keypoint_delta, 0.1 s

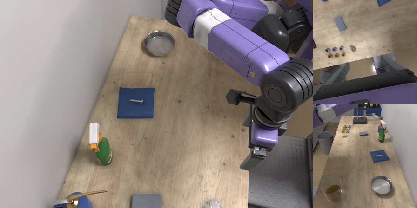R 226 631 261, 0 100 0, 22 0 98, 110. Camera 950, -1 86 52, 100 1 0

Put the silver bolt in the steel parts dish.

R500500500
